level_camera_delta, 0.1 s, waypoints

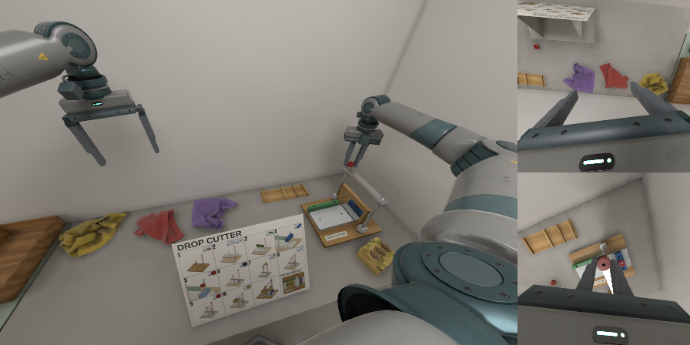R 421 477 631, 0 100 0, 97 0 -26, 30. L -380 286 423, 0 100 0, -89 0 -46, 128. Base. Camera 1571, 0 65 76, 100 0 0

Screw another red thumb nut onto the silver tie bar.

R499509500499500500486 L500500500500500500500 B499500500
